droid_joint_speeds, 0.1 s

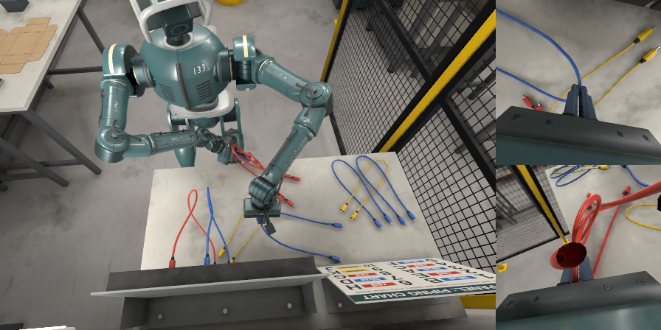R joints 91 -2 -123 115 6 -37 94, 275 198 28, 17 80 -58, 98 -20 0, 5. L joints 105 38 -118 85 100 -68 40, 547 228 69, 9 0 -100, -6 -100 0, 5. Torso joints 382. Base. Camera 793 185 887, -49 1 -87, 7 100 -2

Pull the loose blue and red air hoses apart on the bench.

[-0.01, 0.00, 0.00, 0.00, -0.01, -0.01, 0.00, 1.00, -0.25, -0.12, -0.07, -0.06, -0.14, 0.25, 0.11, 1.00, 0.004, 0.000, 0.000, 0.00]
